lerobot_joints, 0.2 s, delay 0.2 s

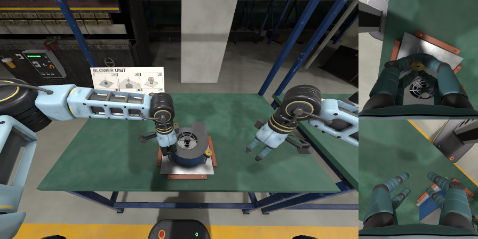R joints 85 80 -77 131 -85 97 103, 360 -290 154, -1 0 -100, -60 80 0, 35, tips 18 -26 131, 19 26 131, -19 25 131, -19 -25 131. L joints 104 28 -105 113 -82 78 104, 390 48 111, 0 0 -100, 93 37 0, 0, tips 19 0 127, 19 -5 131, -19 -2 131, -19 4 129. Torso joints 699. Base. Head 0 46. Camera 134 -1 551, 70 0 -72, 0 -100 0
{"right_j1.pos": 84.6, "right_j2.pos": 80.4, "right_j3.pos": -76.6, "right_j4.pos": 130.5, "right_j5.pos": -85.5, "right_j6.pos": 97.0, "right_j7.pos": 103.5, "right_grip.pos": 32, "right_thumb_x.pos": 18.4, "right_thumb_y.pos": -25.5, "right_thumb_z.pos": 131.3, "right_index_x.pos": 18.6, "right_index_y.pos": 25.9, "right_index_z.pos": 131.3, "right_middle_x.pos": -18.6, "right_middle_y.pos": 25.3, "right_middle_z.pos": 131.2, "right_ring_x.pos": -18.6, "right_ring_y.pos": -25.2, "right_ring_z.pos": 131.0, "left_j1.pos": 103.7, "left_j2.pos": 27.8, "left_j3.pos": -104.5, "left_j4.pos": 112.6, "left_j5.pos": -81.8, "left_j6.pos": 78.3, "left_j7.pos": 104.3, "left_grip.pos": 0, "left_thumb_x.pos": 19.2, "left_thumb_y.pos": 0.0, "left_thumb_z.pos": 127.0, "left_index_x.pos": 18.6, "left_index_y.pos": -5.2, "left_index_z.pos": 131.2, "left_middle_x.pos": -18.6, "left_middle_y.pos": -2.4, "left_middle_z.pos": 130.7, "left_ring_x.pos": -18.6, "left_ring_y.pos": 3.5, "left_ring_z.pos": 129.4, "t1.pos": 699.5, "forward.pos": 0.0, "left.pos": 0.0, "turn_left.pos": 0.0, "pan.pos": 0.0, "tilt.pos": 45.8}

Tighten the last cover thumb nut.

{"right_j1.pos": 84.7, "right_j2.pos": 80.4, "right_j3.pos": -76.6, "right_j4.pos": 130.6, "right_j5.pos": -85.4, "right_j6.pos": 97.1, "right_j7.pos": 103.6, "right_grip.pos": 31, "right_thumb_x.pos": 18.4, "right_thumb_y.pos": -26.4, "right_thumb_z.pos": 131.2, "right_index_x.pos": 18.6, "right_index_y.pos": 26.1, "right_index_z.pos": 131.4, "right_middle_x.pos": -18.6, "right_middle_y.pos": 25.0, "right_middle_z.pos": 131.0, "right_ring_x.pos": -18.6, "right_ring_y.pos": -24.9, "right_ring_z.pos": 130.7, "left_j1.pos": 101.0, "left_j2.pos": 28.5, "left_j3.pos": -101.8, "left_j4.pos": 113.0, "left_j5.pos": -83.8, "left_j6.pos": 80.5, "left_j7.pos": 39.6, "left_grip.pos": 0, "left_thumb_x.pos": 18.2, "left_thumb_y.pos": -23.5, "left_thumb_z.pos": 110.0, "left_index_x.pos": 18.6, "left_index_y.pos": 37.3, "left_index_z.pos": 91.4, "left_middle_x.pos": -18.6, "left_middle_y.pos": 38.9, "left_middle_z.pos": 90.8, "left_ring_x.pos": -18.6, "left_ring_y.pos": -34.8, "left_ring_z.pos": 92.9, "t1.pos": 699.2, "forward.pos": 0.0, "left.pos": -0.1, "turn_left.pos": 0.0, "pan.pos": 0.1, "tilt.pos": 45.8}
